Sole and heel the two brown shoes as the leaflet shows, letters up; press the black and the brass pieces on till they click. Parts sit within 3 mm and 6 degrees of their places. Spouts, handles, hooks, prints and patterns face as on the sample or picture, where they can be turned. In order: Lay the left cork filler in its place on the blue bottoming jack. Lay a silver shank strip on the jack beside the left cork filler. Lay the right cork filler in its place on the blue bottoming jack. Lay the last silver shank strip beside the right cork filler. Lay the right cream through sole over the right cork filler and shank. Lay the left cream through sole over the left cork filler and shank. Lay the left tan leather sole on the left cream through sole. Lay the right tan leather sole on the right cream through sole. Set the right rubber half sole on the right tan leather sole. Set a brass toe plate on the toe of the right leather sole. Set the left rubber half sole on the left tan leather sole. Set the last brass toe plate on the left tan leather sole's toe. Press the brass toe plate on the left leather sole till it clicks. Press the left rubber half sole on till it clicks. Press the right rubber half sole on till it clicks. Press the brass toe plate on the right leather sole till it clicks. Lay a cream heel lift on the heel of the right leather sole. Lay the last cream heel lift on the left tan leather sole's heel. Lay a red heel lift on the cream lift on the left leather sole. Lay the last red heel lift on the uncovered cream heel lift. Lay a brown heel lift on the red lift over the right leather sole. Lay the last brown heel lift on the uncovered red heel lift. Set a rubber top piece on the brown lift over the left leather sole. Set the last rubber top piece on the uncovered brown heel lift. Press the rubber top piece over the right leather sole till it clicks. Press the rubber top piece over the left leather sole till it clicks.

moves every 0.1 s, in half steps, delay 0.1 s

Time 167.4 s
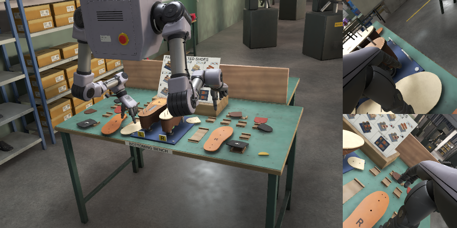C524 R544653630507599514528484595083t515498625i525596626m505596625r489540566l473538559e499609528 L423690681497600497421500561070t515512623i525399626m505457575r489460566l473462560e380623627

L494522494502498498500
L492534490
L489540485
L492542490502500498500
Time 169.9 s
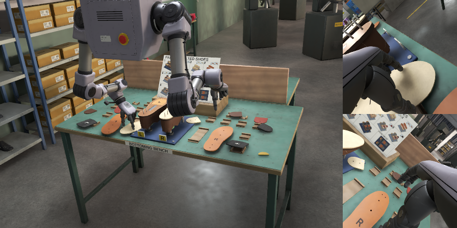C524 R544653630507599514528484595083t515498625i525596626m505596625r489540566l473538559e499609528 L420701685499600499420500560049t515496626i524409628m505456566r488459559l473462554e381624631

L498500552t500502498i501497498
L498500546t500497499i500502499
L499500524t500495500i500504500
Lt500493500i500506500
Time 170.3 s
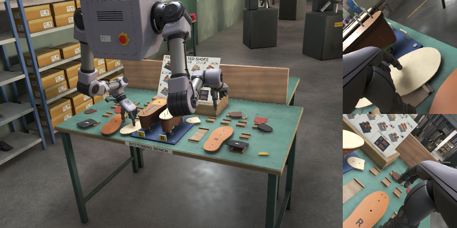C524 R544653630507599514528484595083t515498625i525596626m505596625r489540566l473538559e499609528 L420701695499600499420500560052t515498624i525406625m505456574r489460566l473462560e383623641

L500500498t500494500i500506500
Lt500494500i500505500
Lt500495500i500505500
Lt499505500i500498500
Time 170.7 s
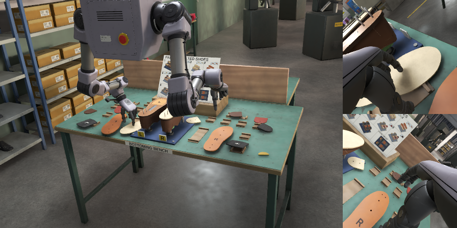C524 R544653630507599514528484595083t515498625i525596626m505596625r489540566l473538559e499609528 L420701695499600499420500560042t515491624i524413626m505456575r489460566l473462560e383623642

Lt500510500i501493500
Lt500513500i501489500
Lt500512500i501489500
Lt500511499i501490500
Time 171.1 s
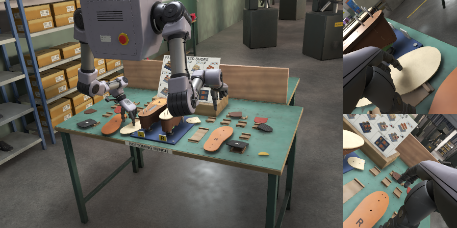C524 R544653630507599514528484595083t515498625i525596626m505596625r489540566l473538559e499609528 L420701695499600499420500560056t515501624i525405626m505456575r489460566l473462560e383623642

Lt500509499i501492499
hold
hold
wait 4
L500494500
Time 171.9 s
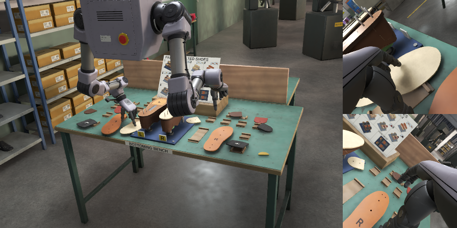C524 R544653630507599514528484595083t515498625i525596626m505596625r489540566l473538559e499609528 L420701695499600499420500560071t515512623i526395625m505456575r489460566l473462560e383623642

L502480502
L504464504
L506452508
L509446512
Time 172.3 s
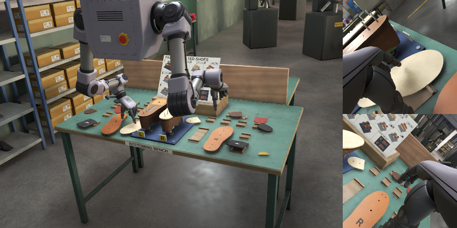C524 R544653630507599514528484595083t515498625i525596626m505596625r489540566l473538559e499609528 L420694696499600499420500560071t515512623i526395625m505456575r489460566l473462560e381623641

L509452512
L508466508
hold
L500496502
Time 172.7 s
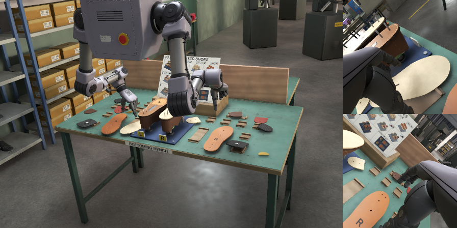C524 R544653630507599514528484595083t515498625i525596626m505596625r489540566l473538559e499609528 L422686698499600499420500560071t515512623i526395625m505456575r489460566l473462560e380622642

hold
hold
hold
Lm500500508
Lm500493527
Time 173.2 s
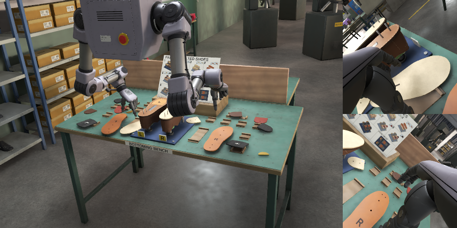C524 R544653630507599514528484595083t515498625i525596626m505596625r489540566l473538559e499609528 L422686698499600499420500560071t515512623i526395625m505456575r489460566l473462560e380622642

Li500499500m500467545
Lm500443541
Lm500452524
Lm500470505
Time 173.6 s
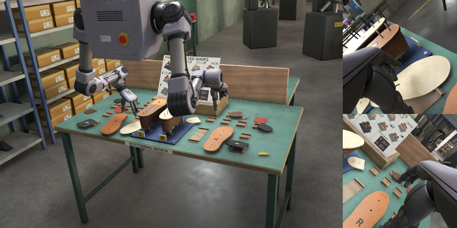C524 R544653630507599514528484595083t515498625i525596626m505596625r489540566l473538559e499609528 L422686698499600499420500560091t515512623i526396625m505416624r489460566l473462560e380622642

Lm500486499
hold
L504502500500502498500
L512508507502506496500
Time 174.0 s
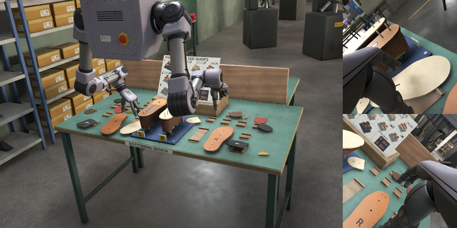C524 R544653630507599514528484595083t515498625i525596626m505596625r489540566l473538559e499609528 L422687698500600499420501561096t515512623i526396625m505394625r489460566l473462560e380622642

L523516513504510492500
L533522521507516488500
L537524524509518484500
L535524522509518486500
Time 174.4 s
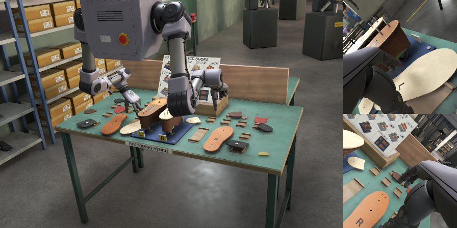C524 R545653630507599514528484595083t515498625i525596626m505596625r489540566l473538559e499609528 L429691702508600503428504569096t515512623i526396625m505394625r489460566l473462560e387623647

L525518515506512490500
L514510509502506494500
hold
hold
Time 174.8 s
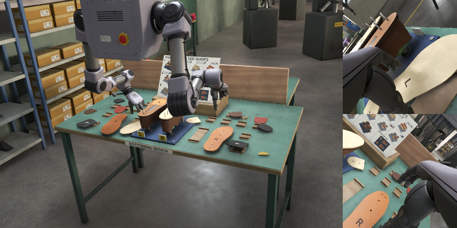C524 R545653630507599514528484595083t515498625i525596626m505596625r489540566l473538559e499609528 L433693704513599504432506573096t515512623i526396625m505394625r489460566l473462560e391623649

hold
hold
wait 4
L501506488
L501514476500498500500
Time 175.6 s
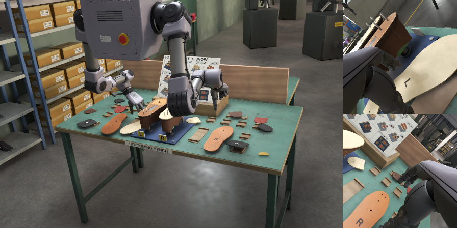C524 R544653630507599514528484595083t515498625i525596626m505596625r489540566l473538559e499609528 L432694704513599505432506573096t515512623i526396625m505394625r489460566l473462560e391623649

L502522464500494500500
L502528458502494500500
L502534464500496502500
L503536474500496502500
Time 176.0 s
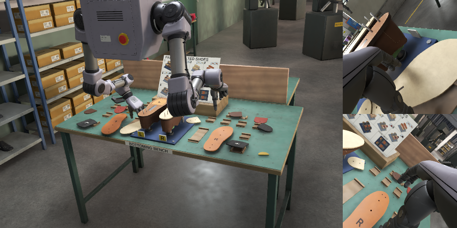C524 R544653630507599514528484595083t515498625i525596626m505596625r489540566l473538559e499609528 L433699696513599505429505571096t515512623i526396625m505394625r489460566l473462560e390624643

L505530488
L504522496
L504514500m500499500
hold
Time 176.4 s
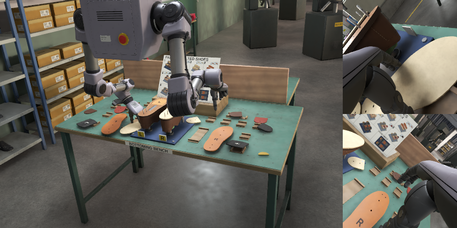C524 R544653630507599514528484595083t515498625i525596626m505596625r489540566l473538559e499609528 L433705694512599505428505570096t515512623i526396625m505395625r489460566l473462560e392625641

hold
Lt500494501i500502500m500502500
Lt500491501i499505500m500505500
Lt500492501i500505500
Lt500494500m500505500
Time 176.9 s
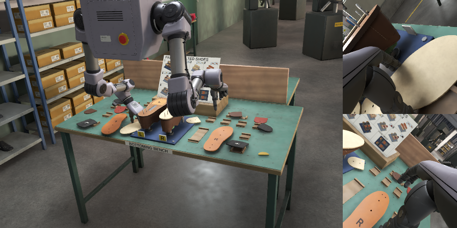C524 R544653630507599514528484595083t515498625i525596626m505596625r489540566l473538559e499609528 L433705694512599505429505570095t515507624i526397625m505397625r489460566l473462560e392624642

Lt500499500i500499500m500505500
Lm500505500
Lm500505500
Lt500496501i500502501m500501500
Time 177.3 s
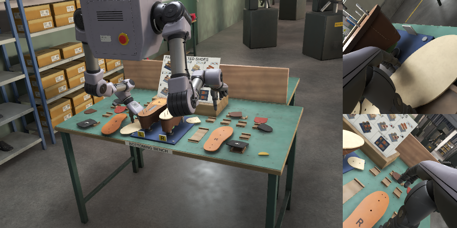C524 R544653630507599514528484595083t515498625i525596626m505596625r489540566l473538559e499609528 L433705694512599505428505570091t515505624i526397625m505402625r489460566l473462560e393624642

Lt500490501i500506501m500503500r500500499l500500499
Lt500489501m500504500r500499498l500500497
L498500500r500500497
L500496500t501492501i500506501r500500497
L500492500502500498500m500504501r500500497l500500498
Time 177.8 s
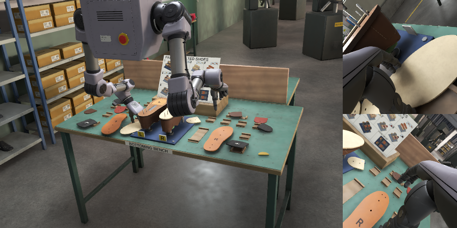C524 R544653630507599514528484595083t515498625i525596626m505596625r489540566l473538559e499609528 L433705694512599505428505570086t515502624i526399625m505403625r489460563l473462557e392624642

L498486502t501491501i499507502m500505501r500499498
L496484504
L491486514502500500500t500493500i500504500m500503500l500499499
L485494523t500494500i500504500m500503500r500500499l500499499
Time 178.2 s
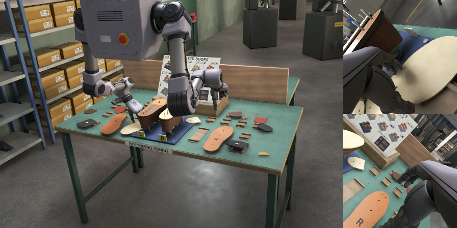C524 R545653630507599514528484595083t515498625i525596626m505596625r489540566l473538559e499609528 L432701695513599507428505570070t516492625i525406627m505408626r489459561l473462555e390624641

L481498533t499503500i500495499m500501500r500501505l500501504
L478500537t499502499i500497499m500503500
L483500529t500499499i500501499m500505500l500501504
L489500514t500499499i500503499
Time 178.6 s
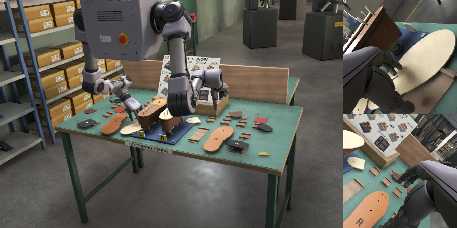C524 R544653630507599514528484595083t515498625i525596626m505596625r489540566l473538559e499609528 L428701702513599507429504570070t515493625i525404626m505411626r489460565l473463559e389623646

Lt500496500i500504500m500505500
Lt500495500i500505500m500505500
Li499506500m500505499
Lt500506500i500503500m500495500
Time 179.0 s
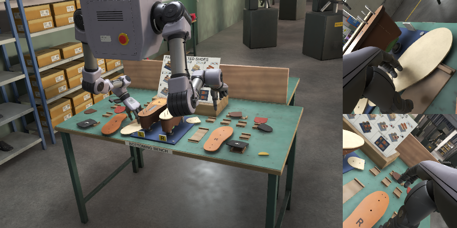C524 R544653630507599514528484595083t515498625i525596626m505596625r489540566l473538559e499609528 L427701703513599507429504570059t515488624i524411625m505417626r489460566l473463559e388623648

L500500500t500511500i500497500m500490500
Lt500514500i501492500m500487500
Lt500513500i501490500m500488500
Lt500512500i501489500m500489500
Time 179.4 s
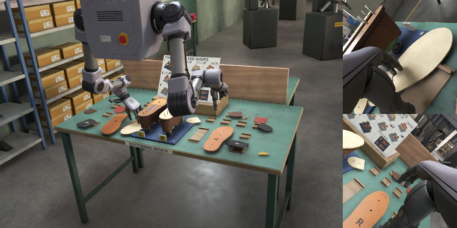C524 R544653630507599514528484595083t515498625i525596626m505596625r489540566l473538559e499609528 L427701703513599507429504570077t515499624i525407625m505407625r489460566l473463559e388623648

Lt500511499i501490499m500489500
Li501493499m500492500
Lt500504499
hold
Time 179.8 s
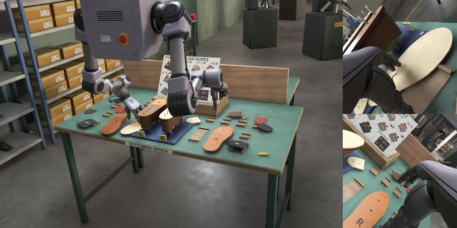C524 R544653630507599514528484595083t515498625i525596626m505596625r489540566l473538559e499609528 L427701703513599507429504570096t515512623i526395624m505394626r489460566l473463559e388623648

hold
L500498500
L500490500
L500484500
L500488498
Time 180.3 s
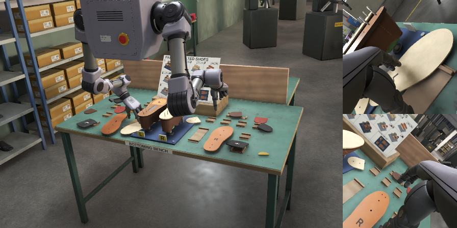C524 R544653630507599514528484595083t515498625i525596626m505596625r489540566l473538559e499609528 L428700703513599507428504570096t515512623i526395625m505394626r489460566l473463559e388623648

hold
hold
L500500502
hold
hold
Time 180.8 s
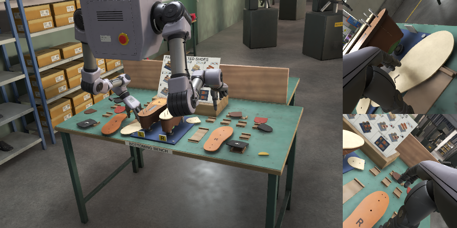C524 R544653630507599514528484595083t515498625i525596626m505596625r489540566l473538559e499609528 L428699702513599507429504570096t515512623i526395625m505394626r489460566l473463559e387623647

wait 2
L500500502
Lm500508500
Lm500536493
Li500499500m500556471
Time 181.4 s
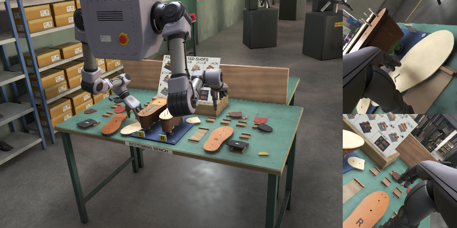C524 R544653630507599514528484595083t515498625i525596626m505596625r489540566l473538559e499609528 L428699703513599507429504570096t515512623i526395625m505399626r489460566l473463559e387623647

Li500499500m500550455
Li500501500m500527461
Li500501500
Lm500502493
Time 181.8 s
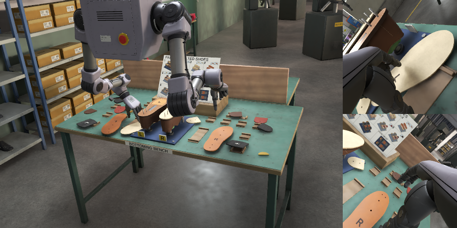C524 R544653630507599514528484595083t515498625i525596626m505596625r489540566l473538559e499609528 L428699703513599507429504570070t515512623i526399626m505456580r489460566l473463559e387623647

Lm500500494
L500496500t500498501i500499500
L500484500t500495502i500502500m500500497
L500472496
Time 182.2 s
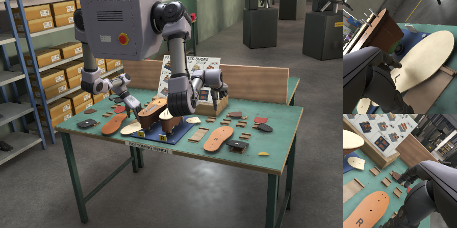C524 R544653630507599514528484595083t515498625i525596626m505596625r489540566l473538559e499609528 L428698703513599507428504570069t515512623i525400626m505456574r489460566l473463559e387623647

L495466480498498502500t500495501i500502500
L490468460494494506500t500498501i500499500
L483480439490492508500t500491502i499507501m500500499r500500499l500500499
L481490427488490509500t500499500i500501500m500500501r500500501l500499500
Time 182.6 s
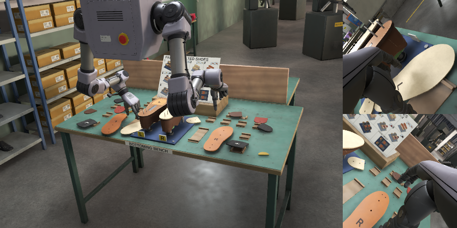C524 R544653630507599514528484595083t515498625i525596626m505596625r489540566l473538559e499609528 L426691697510599505426504568062t515506625i525401626m505456574r489460566l473463559e383623642

L481496429490490510500t500499500i500501500m500500501r500500501l500499500
L485498439492492508500t500491501i499508501m500500498r500500499l500500499
L486498453492494506500t501479501i499520501r500500497l500500497
L489500466494496504500t501477501i499521501m500500497
